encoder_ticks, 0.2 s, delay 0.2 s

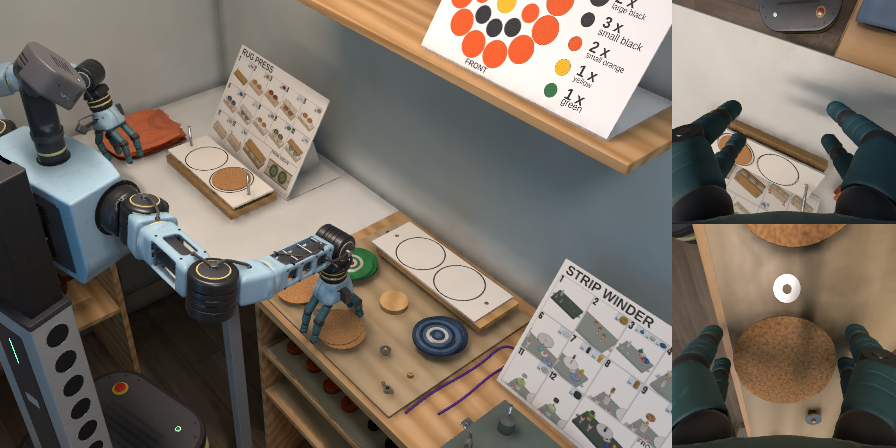R joints 77 113 -89 108 92 -78 10, 286 -554 35, 0 0 -100, 96 -27 -1, 112, tips 19 -65 131, 19 65 131, -19 65 131, -19 -65 132. L joints 103 73 -88 136 -71 80 153, 342 165 160, 4 -31 -95, 0 95 -31, 78, tips 19 47 131, 19 -47 131, -19 -47 131, -19 47 131. Torso joints 611. Base. Camera -671 -1247 1257, 63 45 -63, 59 -81 1
2919,3331,1039,3275,3092,1160,2166,112,19,-65,131,19,65,131,-19,65,131,-19,-65,132,3215,2883,1051,3594,1241,2960,3792,78,19,47,131,19,-47,131,-19,-47,131,-19,47,131,611,0,0,2048

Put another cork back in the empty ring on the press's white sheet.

2919,3331,1039,3275,3092,1160,2166,98,19,-56,132,19,55,134,-19,55,133,-19,-56,134,3215,2883,1051,3594,1241,2960,3793,78,19,48,131,19,-46,131,-19,-47,131,-19,47,131,611,0,0,2048
